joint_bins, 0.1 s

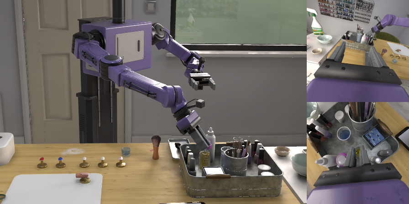R joints 79 22 98 24 82 52 -35, 805 -310 885, 61 18 -77, 28 -96 0, 16. L joints 30 53 127 124 -14 24 57, 543 61 977, 77 -63 -9, -63 -78 0, 72. Torso joints 729. Camera 1590 -1496 1483, -63 72 -30, 75 66 2

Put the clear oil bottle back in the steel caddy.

128 128 128 128 128 128 128 1 128 128 128 128 128 128 128 196 128
